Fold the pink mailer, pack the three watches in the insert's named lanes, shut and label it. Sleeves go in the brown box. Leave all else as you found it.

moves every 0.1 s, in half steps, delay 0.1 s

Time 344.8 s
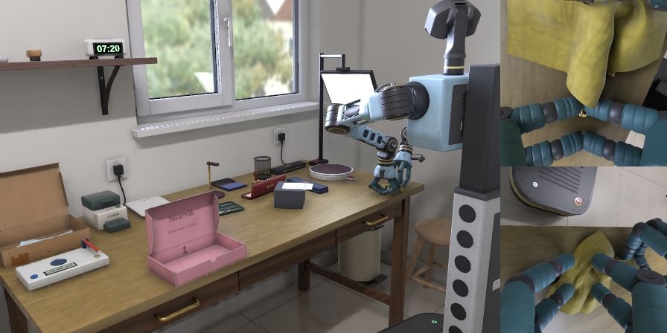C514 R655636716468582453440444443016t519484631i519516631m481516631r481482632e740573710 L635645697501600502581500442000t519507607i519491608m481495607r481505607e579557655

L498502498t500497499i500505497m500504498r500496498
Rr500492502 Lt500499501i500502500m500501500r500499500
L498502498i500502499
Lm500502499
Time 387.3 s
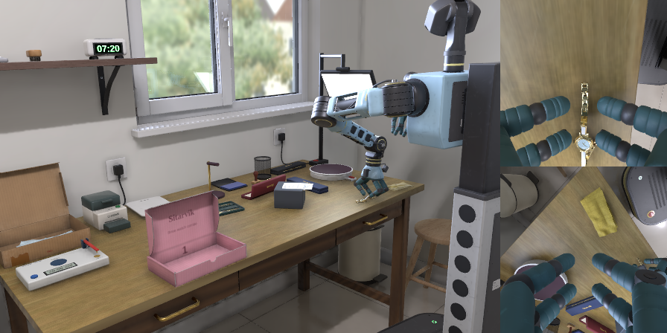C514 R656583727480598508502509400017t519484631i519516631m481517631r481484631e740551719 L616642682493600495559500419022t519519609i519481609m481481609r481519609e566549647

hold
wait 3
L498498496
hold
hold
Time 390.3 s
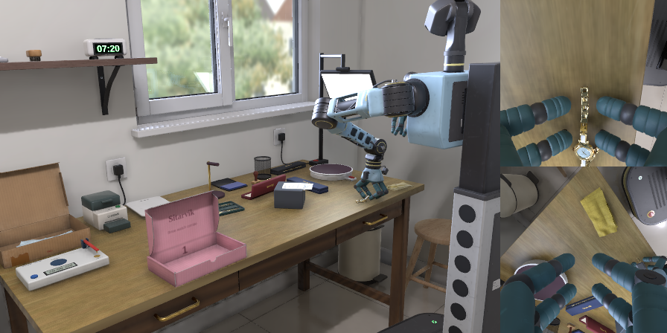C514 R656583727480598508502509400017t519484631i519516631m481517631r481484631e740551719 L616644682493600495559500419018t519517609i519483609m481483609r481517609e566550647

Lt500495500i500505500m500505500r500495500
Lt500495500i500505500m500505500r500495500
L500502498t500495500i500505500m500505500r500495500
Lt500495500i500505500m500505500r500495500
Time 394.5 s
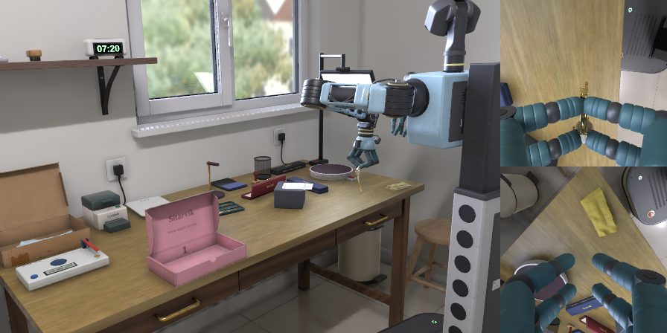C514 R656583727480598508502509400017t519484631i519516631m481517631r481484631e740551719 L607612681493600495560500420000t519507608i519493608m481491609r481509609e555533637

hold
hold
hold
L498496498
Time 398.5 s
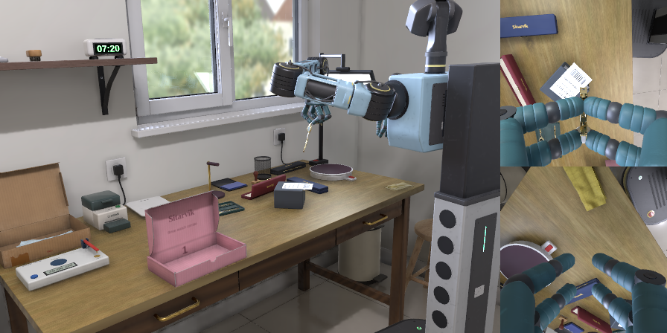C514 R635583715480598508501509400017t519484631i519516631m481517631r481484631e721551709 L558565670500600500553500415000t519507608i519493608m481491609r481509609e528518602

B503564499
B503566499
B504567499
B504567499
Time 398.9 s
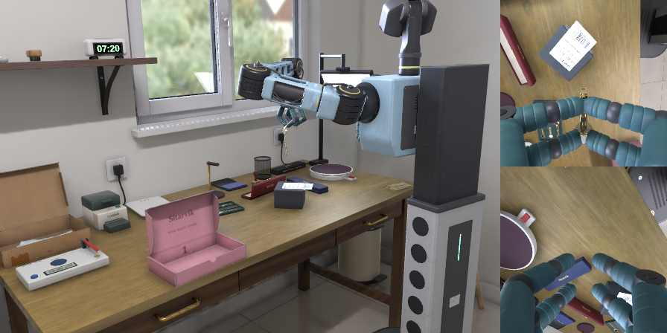C514 R607583700480598508501509400017t519484631i519516631m481517631r481484631e691551692 L529565655500600500553500415000t519507608i519493608m481491609r481509609e497517587

B503565499
B503562499
B503557499
B503551499
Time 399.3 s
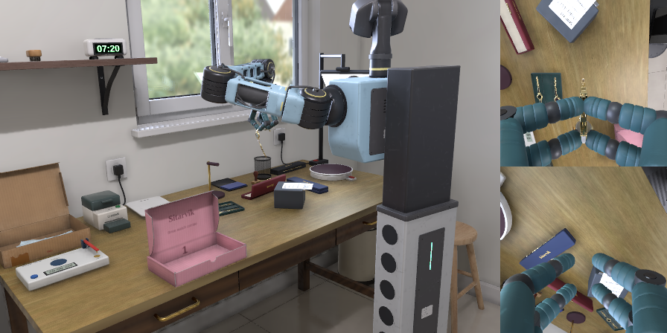C514 R582583688480598508501509400017t519484631i519516631m481517631r481484631e667551680 L505565643500600500552500415000t519507608i519493608m481491609r481509609e473517574

B502544499
B502536499
B501528499
B501519500
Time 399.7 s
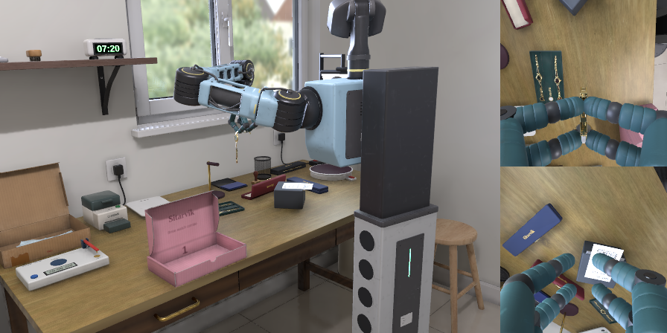C514 R568583680480598509500509400017t519484631i519516631m481517631r481484631e653551672 L491565636500600500552500415000t519507608i519493608m481491609r481509609e458517567

B500510500
hold
hold
hold
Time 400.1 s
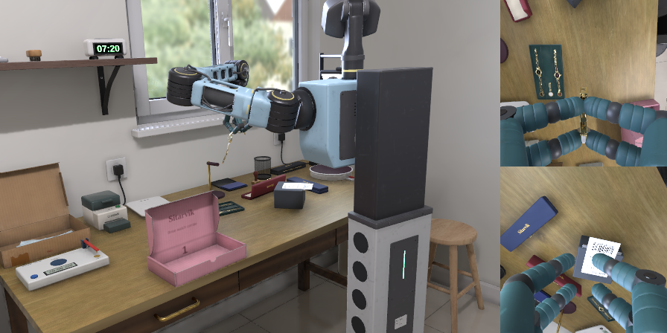C514 R566583679480598508500509400017t519484631i519516631m481517631r481484631e651551671 L489565634500600500552500415000t519507608i519493608m481491609r481509609e456517566

hold
hold
E502500
E517497
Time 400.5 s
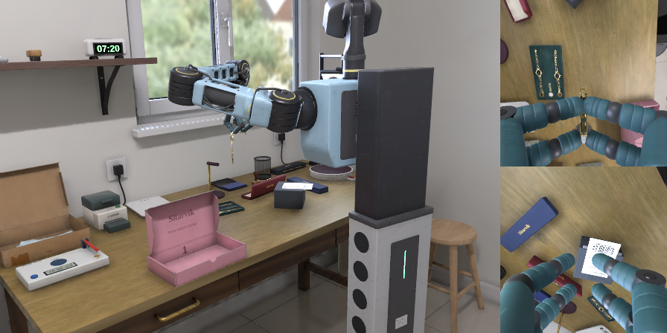C514 R566583679480598508500509400017t519484631i519516631m481517631r481484631e651551671 L489565635500600500552500415000t519507608i519493608m481491609r481509609e456517566

E545492
E580486
E610481
E630477
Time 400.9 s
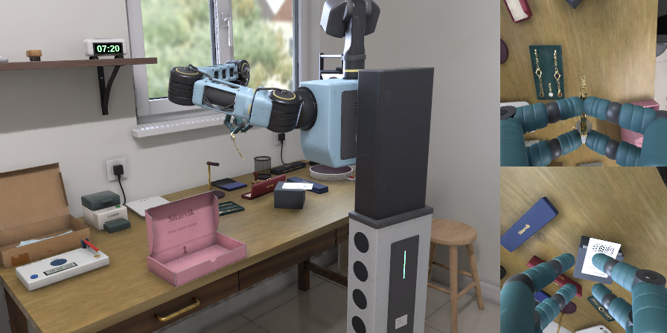C514 R567583679480598508500509400017t519484631i519516631m481517631r481484631e651551671 L489565635500600500552500415000t519507608i519493608m481491609r481509609e456517566

E635476
E626478
E602482
E567489
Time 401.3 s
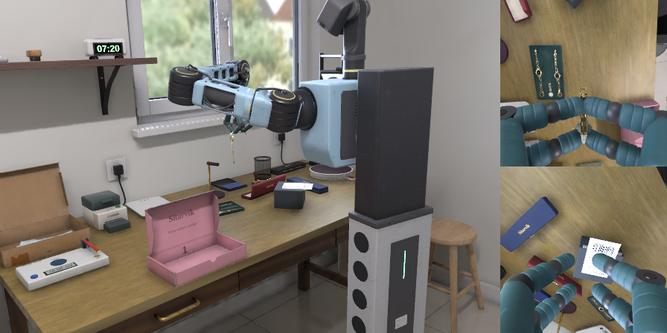C514 R566583679480598508500509400017t519484631i519516631m481517631r481484631e651551671 L489565635500600500552500415000t519507608i519493608m481491609r481509609e456517566

hold
hold
hold
hold
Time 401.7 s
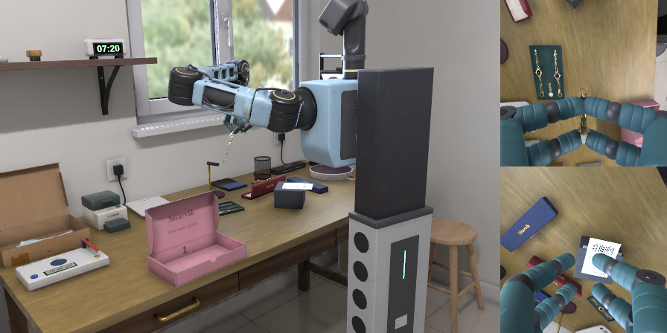C514 R566583679480598508500509400017t519484631i519516631m481517631r481484631e651551671 L489565635500600500552500415000t519507608i519493608m481491609r481509609e456517566

hold
hold
hold
hold
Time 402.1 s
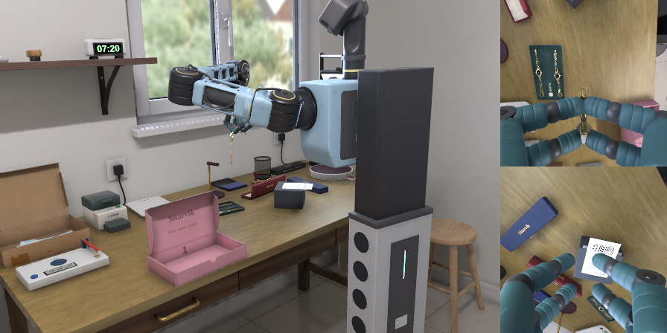C514 R566583679480598508500509400017t519484631i519516631m481517631r481484631e651551671 L489565635500600500552500415000t519507608i519493608m481491609r481509609e456517566

hold
hold
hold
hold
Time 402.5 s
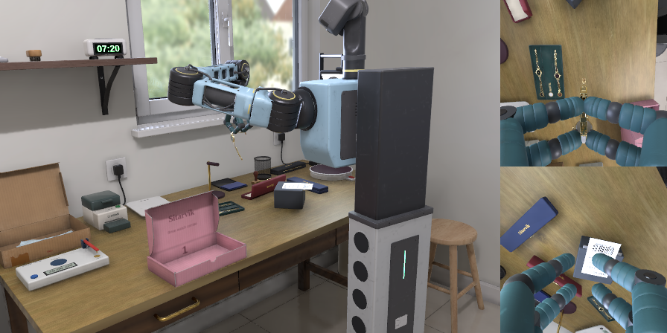C514 R566583679480598508500509400017t519484631i519516631m481517631r481484631e651551671 L489565635500600500552500415000t519507608i519493608m481491609r481509609e456517566

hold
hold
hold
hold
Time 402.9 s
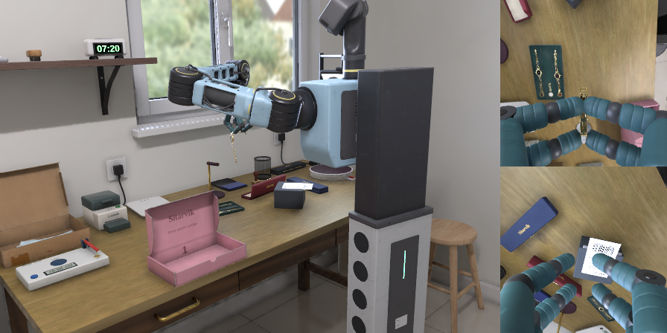C514 R566583679480598508500509400017t519484631i519516631m481517631r481484631e651551671 L489565635500600500552500415000t519507608i519493608m481491609r481509609e456517566

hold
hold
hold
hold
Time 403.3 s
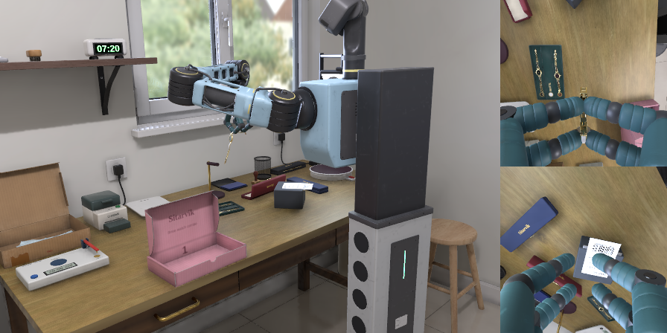C514 R566583679480598508500509400017t519484631i519516631m481517631r481484631e651551671 L489565635500600500552500415000t519507608i519493608m481491609r481509609e456517566

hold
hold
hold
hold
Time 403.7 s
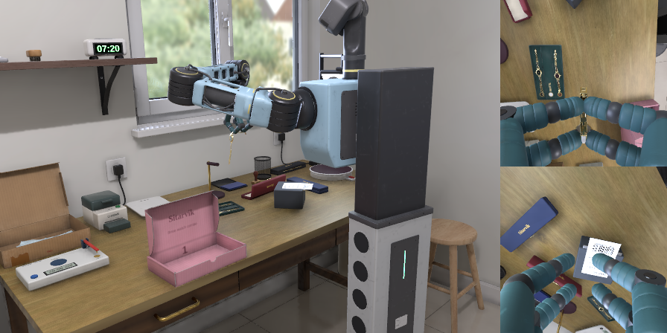C514 R566583679480598508500509400017t519484631i519516631m481517631r481484631e651551671 L489565635500600500552500415000t519507608i519493608m481491609r481509609e456517566

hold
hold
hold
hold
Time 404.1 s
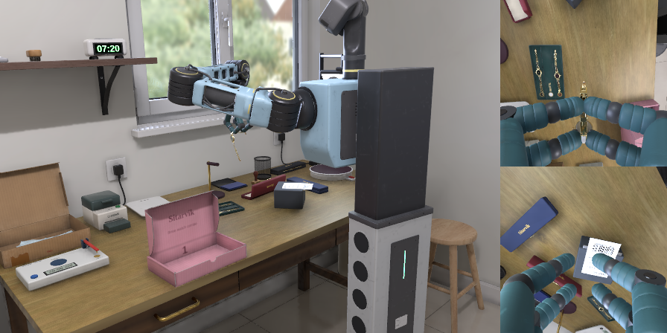C514 R566583679480598508500509400017t519484631i519516631m481517631r481484631e651551671 L489565635500600500552500415000t519507608i519493608m481491609r481509609e456517566

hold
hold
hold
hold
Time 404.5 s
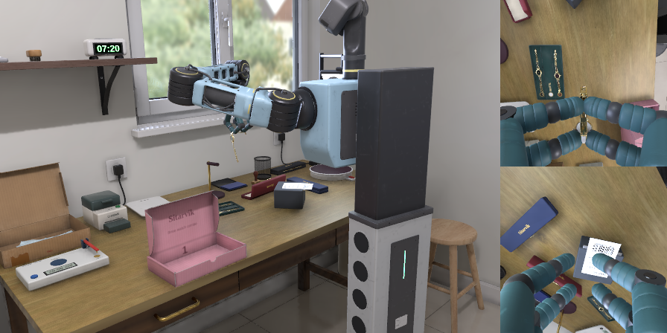C514 R566583679480598508500509400017t519484631i519516631m481517631r481484631e651551671 L489565635500600500552500415000t519507608i519493608m481491609r481509609e456517566

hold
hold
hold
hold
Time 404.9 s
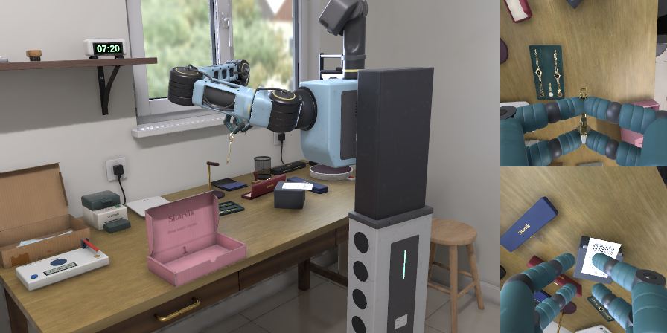C514 R566583679480598508500509400017t519484631i519516631m481517631r481484631e651551671 L489565635500600500552500415000t519507608i519493608m481491609r481509609e456517566

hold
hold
L486518504502500496500
L468540510505500492500
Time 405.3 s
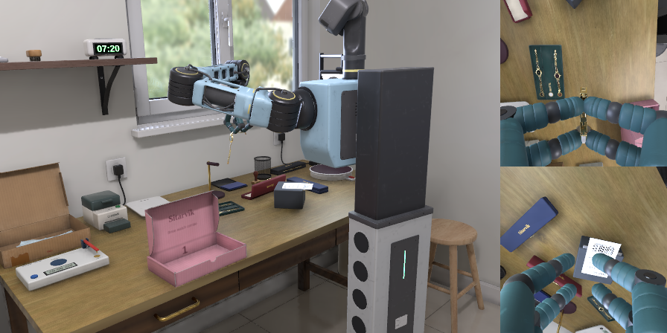C514 R566583679480598508500509400017t519484631i519516631m481517631r481484631e651551671 L489565635500600500552500415000t519507608i519493608m481491609r481509609e456517566

L451564516506500491500
L440576520508500490500
L435584523507500489500
L433588524507498489500
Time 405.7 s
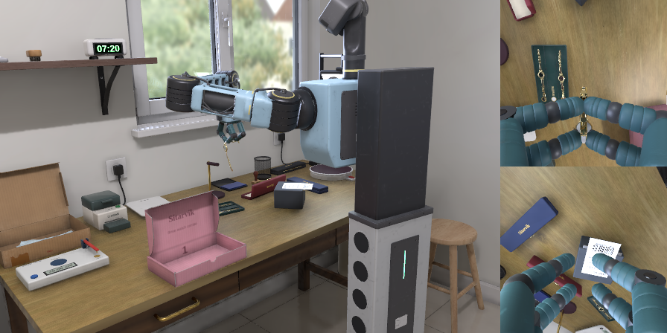C514 R566583679480598508500509400017t519484631i519516631m481517631r481484631e651551671 L481575638505600503552500415000t519507608i519493608m481491609r481509609e454522564

L433590524508498490500
L433590524508498490500
L433588524508500490500
L431588525508500490500e501530513
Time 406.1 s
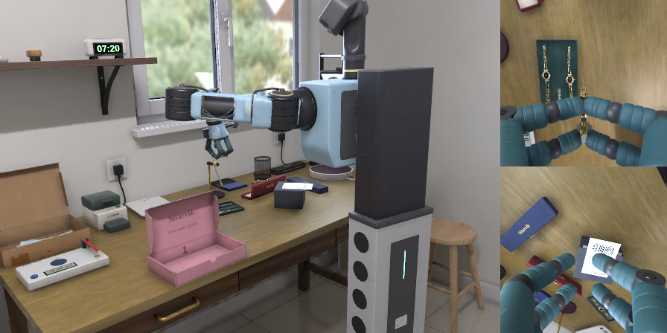C514 R566583679480598508500509400017t519484631i519516631m481517631r481484631e651551671 L469592643513599507553499415000t519507608i519493608m481491609r481509609e453531563

L431588525508500490500
L432588522509500492500
L438580521509500492500
L446572519508500493500
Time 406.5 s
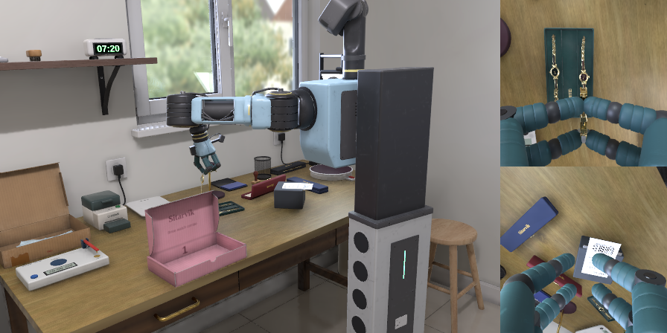C514 R566583679480598508500509400017t519484631i519516631m481517631r481484631e651551671 L459604646518598510553499415000t519507608i519493608m481491609r481509609e453535565

L457554514
L471536510
L485518507
L495508503
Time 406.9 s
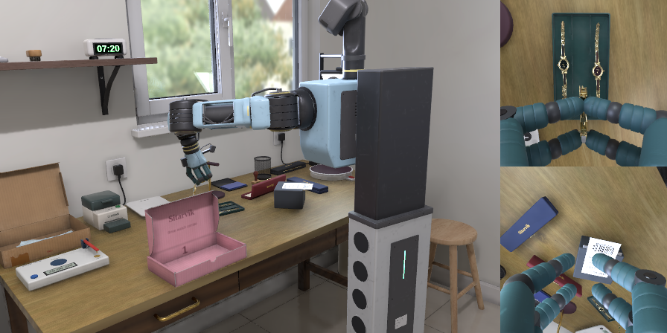C514 R566583679480598508500509400017t519484631i519516631m481517631r481484631e651551671 L452614649521597512553500415000t519507608i519493608m481491609r481509609e454540569

hold
hold
hold
hold
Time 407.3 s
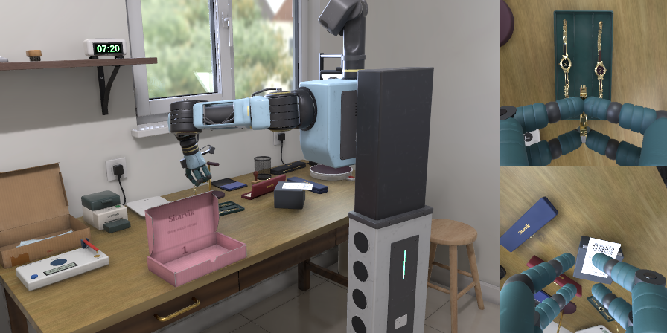C514 R566583679480598508500509400017t519484631i519516631m481517631r481484631e651551671 L452614649521597513553500415000t519507608i519493608m481491609r481509609e455540569

hold
hold
L503508501500498500500
L508518505
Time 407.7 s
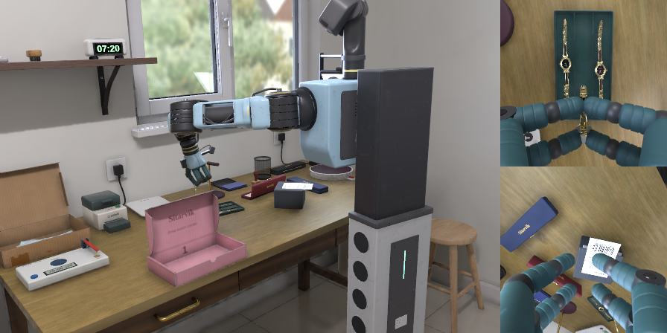C514 R566583679480598508500509400017t519484631i519516631m481517631r481484631e651551671 L452614649520597513553500415000t519507608i519493608m481491609r481509609e455540569

L519520512
L530516519
L539510523
L542506524
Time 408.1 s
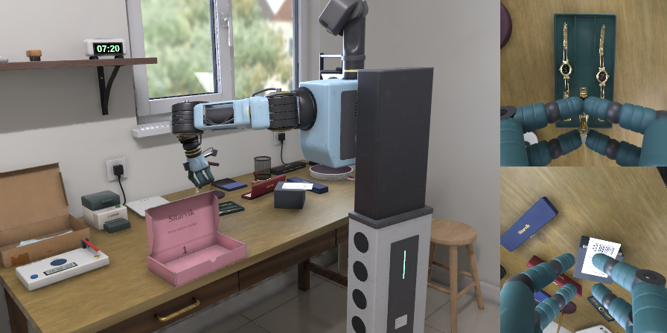C514 R566583679480598508500509400017t519484631i519516631m481517631r481484631e651551671 L456617652520597513553500415000t519507608i519493608m481491609r481509609e456542572

L542508524
L539510523
L536514521
L536516521
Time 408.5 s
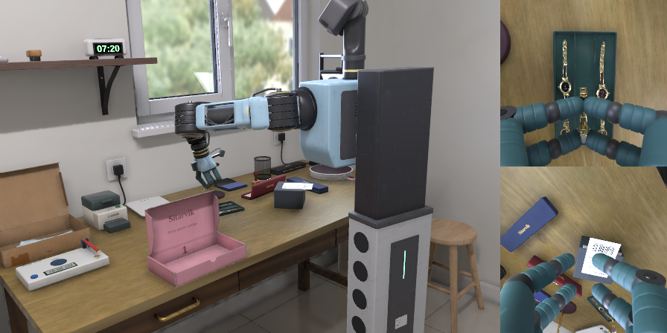C514 R566583679480598508500509400017t519484631i519516631m481517631r481484631e651551671 L462619656520597513553500415000t519507608i519493608m481491609r481509609e457543576

L535518519502500499500
L534520517
L531522516
L528522516
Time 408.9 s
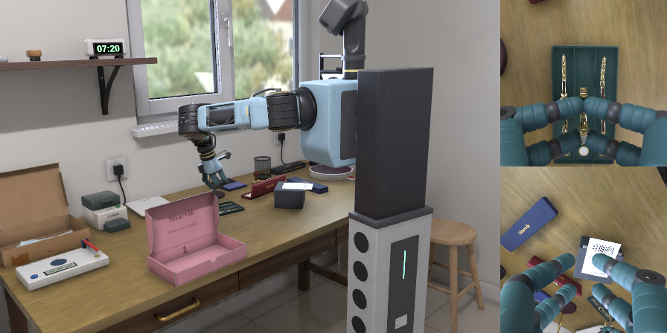C514 R566583679480598508500509400017t519484631i519516631m481517631r481484631e651551671 L467622659521597513553500415000t519507608i519493608m481491609r481509609e458544579

L527524514
L526526512
L523526512
L521526511
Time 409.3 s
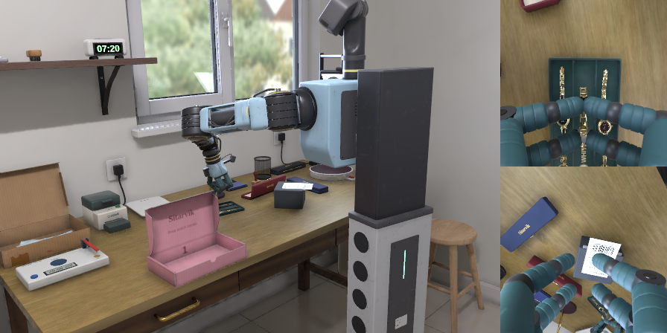C514 R566583679480598508500509400017t519484631i519516631m481517631r481484631e651551671 L472627662521597513553500415000t519507608i519493608m481491609r481509609e461547583

L518528510
L517530509
L516530507
L513530506
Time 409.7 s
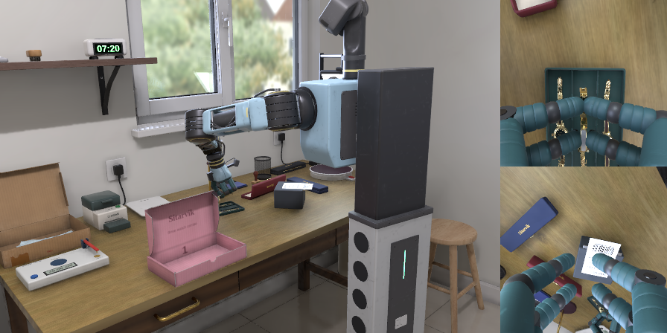C514 R567583679480598508500509400017t519484631i519516631m481517631r481484631e651551671 L474631664521597513553500415000t519507608i519493608m481492609r481509609e462549585

L512532504
L509530504t500497498m500504498r500496498
L509528504
L507528500499500503500
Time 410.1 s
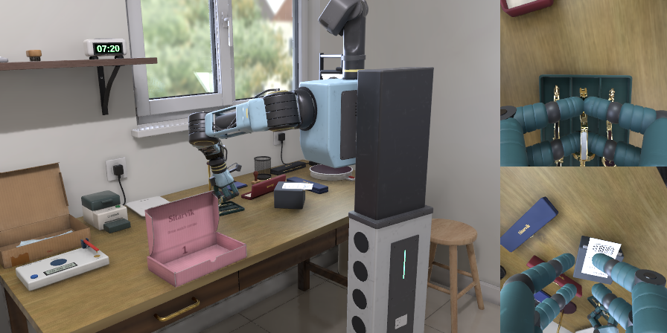C514 R566583679480598508500509400017t519484631i519516631m481517631r481484631e651551671 L476636665521597513553500415000t519507608i519493608m481494608r481506608e464551587

L501524497494500513500i500505497
L493520492486500523500e522492533
L487516489483500529500
L484514489481500530500
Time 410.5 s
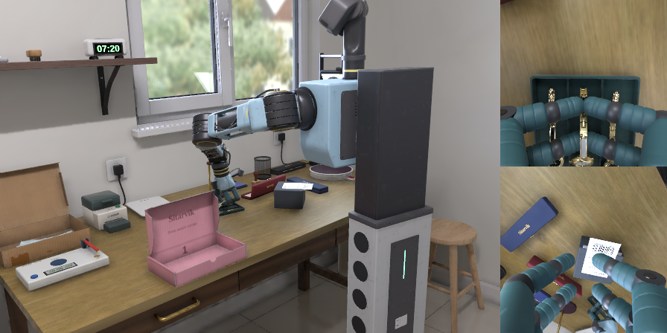C514 R566583679480598508500509400017t519484631i519516631m481517631r481484631e651551671 L475641665514599509553500415000t519507608i519493608m481494608r481506608e467553590

L487508489486500523500
Li500504498m500503498r500497498
L498500497497500507500t500499499i500501499m500501499r500499499
Lt500501500i500499500m500498500r500501500
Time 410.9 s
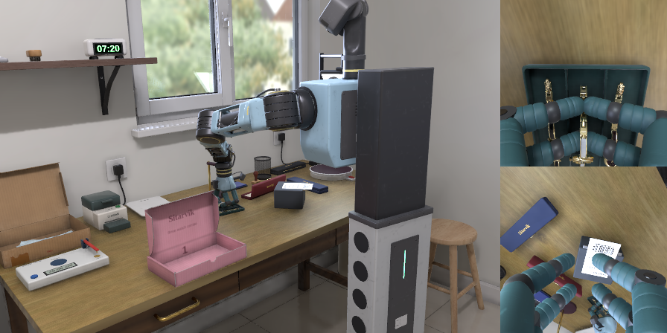C514 R567583679480598508500509400017t519484631i519516631m481517631r481484631e651551671 L473642663502600501553500415000t519506608i519493608m481494608r481506608e470551594

Lt500509500i500491500m500490500r500509500
Lt500509501m500491501r500509501
Li500493501
hold
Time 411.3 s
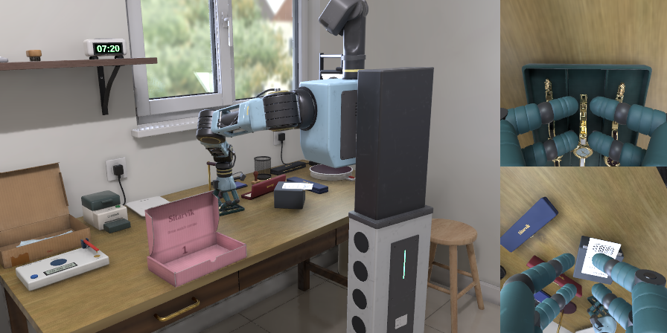C514 R567583679480598508500509400017t519484631i519516631m481517631r481484631e651551671 L473642663501600501553500415012t519514609i519486608m481486609r481513608e470551595

Lm500498500
Li500499500
hold
hold
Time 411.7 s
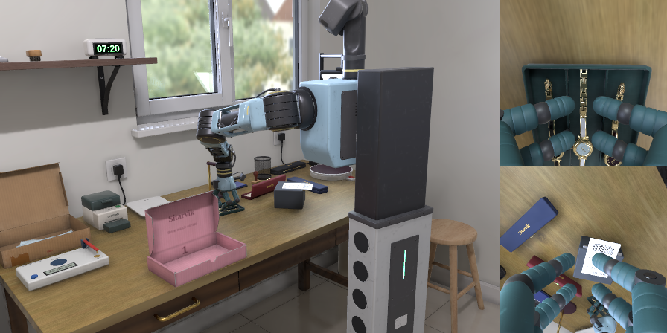C514 R567583679480598508500509400017t519484631i519516631m481517631r481484631e651551671 L473642663501600501553500415015t519516609i519484609m481484609r481516609e470551595

L501482497
L501464497
L501448497
L499440498
L501438497
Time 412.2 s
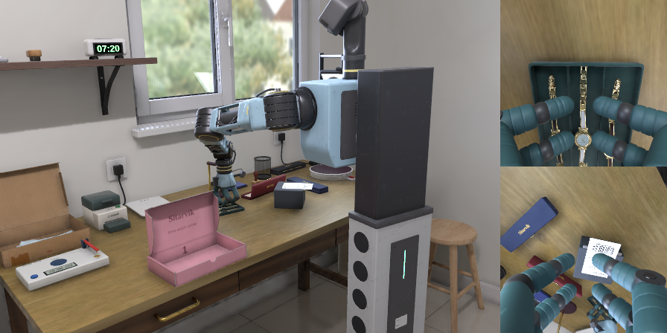C514 R567583679480598508500509400017t519484631i519516631m481517631r481484631e651551671 L473638663501600501553500415015t519516609i519484609m481484609r481516609e469549594

L501440497
L501456497
hold
hold
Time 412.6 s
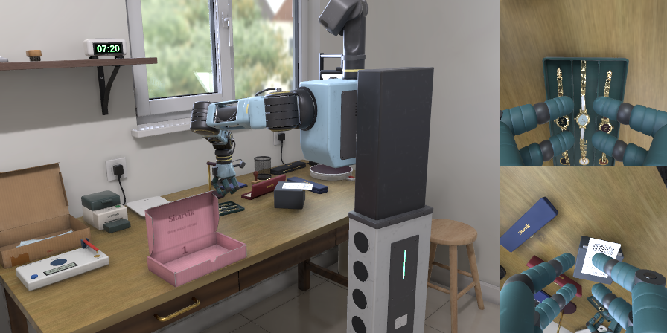C514 R567583679480598508500509400017t519484631i519516631m481517631r481484631e651551671 L473629663501600501553500415015t519516609i519484609m481484609r481516609e466544592

hold
hold
Lt500501501i500500501m500500501r500501501
Lt500510509i500491509m500491509r500510509
Lt500531517i500465518m500465518r500536518
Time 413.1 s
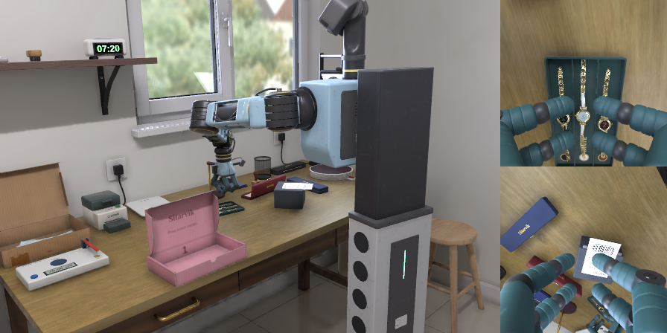C514 R566583679480598508500509400017t519484631i519516631m481517631r481484631e651551671 L473628663501600501553500415016t519516610i519484609m481484609r481516609e466543592

Lt500553514i500437511m500437511r500563511
Lt500567496i500431496m500431496r500568496
Lt500549488r500550487
Li500473486m500473486
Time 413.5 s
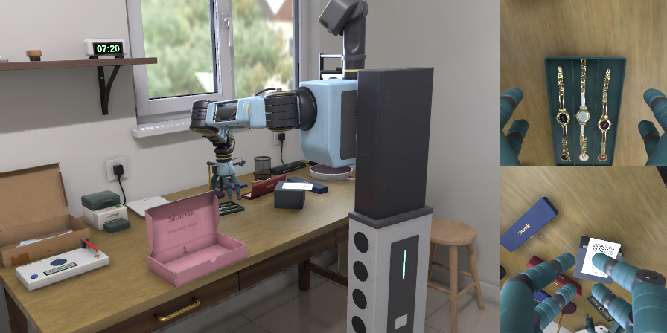C514 R566583679480598508500509400017t519484631i519516631m481517631r481484631e651551671 L473628663501600501553500415112t519579624i519422624m481422623r481577623e466543592

Lt500508493r500511493
Lm500496497
L501498497500496500500t500494504i500506504m500506504r500492505
L501494497500474500500t500487508i500513508m500513508r500487508
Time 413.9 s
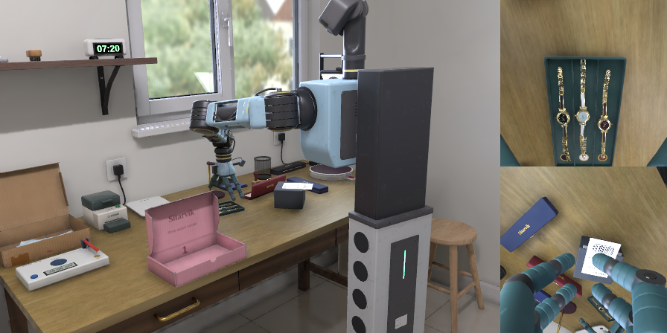C514 R567583679480598508500509400017t519484631i519516631m481517631r481484631e651551671 L473628663501600501553500415112t519592614i519406613m481405613r481594613e466543592

L501488497500450500500t500487508i500513508m500513508
L501480497500430500500t500487508i500513508m500512507r500489507
L501476497500422500500t500495503i500512507m500512507r500489507
L499474498500418500500t500495503i500505503m500505503r500496503
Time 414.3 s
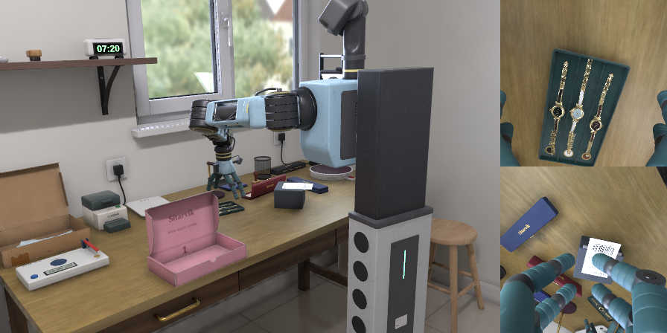C514 R566583679480598508500509400017t519484631i519516631m481517631r481484631e651551671 L473626663501600501574500433112t519577624i519420623m481420622r481580622e465542591

L498474497500418500500t500496502i500505503m500505503r500494503
L498474497500418500500t500501500i500499500m500499500r500498501
L497474495500418500500t500495503i500510505m500510505r500487506e497482499
L494474494500418500500t500499501i500502501m500503502r500498501e497482499
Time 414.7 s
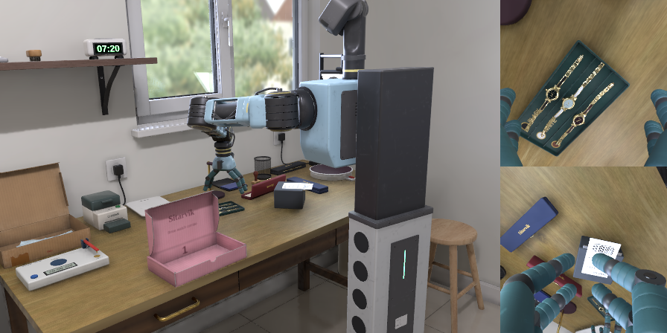C514 R567583679480598508500509400017t519484631i519516631m481517631r481484631e651551671 L473622663501600501596500473112t519575626i519425626m481424625r481574626e465540590

L493474492500420500500t500491504i500514506m500514506r500487505e497478499
L493474492500420500500t500501500i500498499m500498499r500502499e496482493
L490476492500418500500t500501500i500497499m500497499r500504499
L487480489500418500500
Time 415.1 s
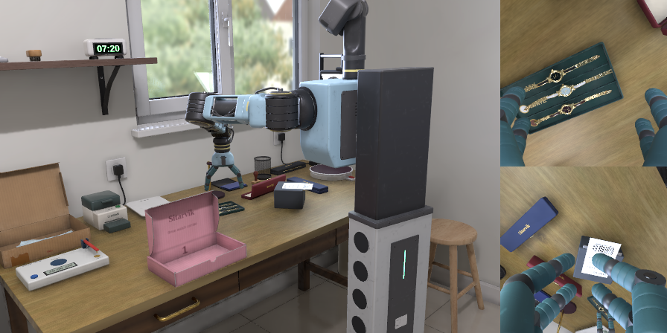C514 R566583679480598508500509400017t519484631i519516631m481517631r481484631e651551671 L472618662500600502598500519112t519570628i519432629m481432629r481567630e464537590

L484484489500418500500
L482488485500418500500
L482492485499418498500
L479498485499418498500
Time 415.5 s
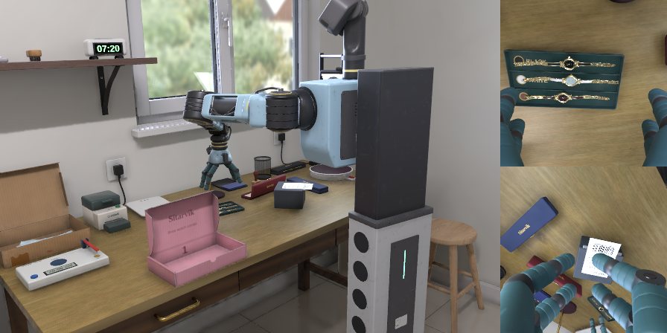C514 R566583679480598508500509400017t519484631i519516631m481517631r481484631e651551671 L469615661499600501579500561112t519572628i519428627m481428627r481573628e462535588

L479502485499420498500
L482508485500420500500
L483512487500420500500
L487516489500418500500
